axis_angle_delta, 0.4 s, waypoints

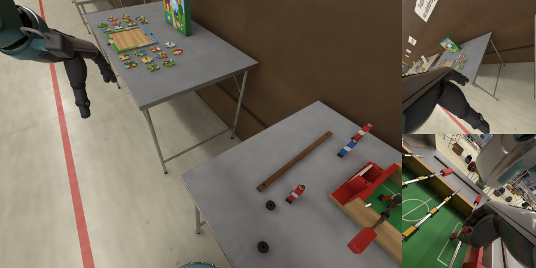R 374 -522 84, -3 -2 -100, -57 82 -1, 12, tips 16 32 124, 22 59 125, 4 59 124. L 446 246 318, -2 0 -100, -100 0 2, 96, tips 15 12 123, 21 -106 124, 4 -106 125. Base. Camera 158 8 557, 63 5 -77, 8 -100 0

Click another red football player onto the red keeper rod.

right position: 0.1 0.0 0.3; rotation: -0.32 0.92 0.21 0.2; gripper: 0.0; thumb: 0.2 2.3 -0.8; index: -0.2 -1.6 -0.6; middle: 0.0 -0.8 -0.3
left position: 0.2 -0.2 0.0; rotation: 0.84 0.55 0.02 0.1
base: 0.0 0.0 0.0
